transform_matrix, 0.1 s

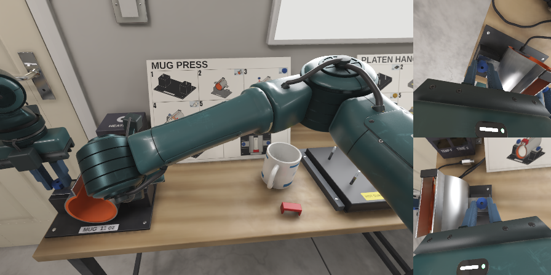R 422 114 86, 63 12 -77, 18 -98 -1, 23. L 427 289 84, 0 0 -100, 17 -99 0, 23. Base. Head -5 36. Camera 116 -8 410, 81 -7 -59, -9 -100 0
right matrix: 0.760 0.177 0.626 0.422 0.133 -0.984 0.117 0.114 0.637 -0.006 -0.771 0.086; gripper: 0.023
left matrix: 0.986 0.169 -0.002 0.427 0.169 -0.986 -0.005 0.289 -0.003 0.004 -1.000 0.084; gripper: 0.023
base: 0.000 0.000 0.000
head: -0.089 0.629

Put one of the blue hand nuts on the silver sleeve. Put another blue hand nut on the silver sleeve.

right matrix: 0.759 0.177 0.626 0.423 0.133 -0.984 0.118 0.115 0.637 -0.007 -0.770 0.083; gripper: 0.000
left matrix: 0.986 0.170 -0.002 0.428 0.170 -0.985 -0.006 0.289 -0.003 0.005 -1.000 0.082; gripper: 0.000
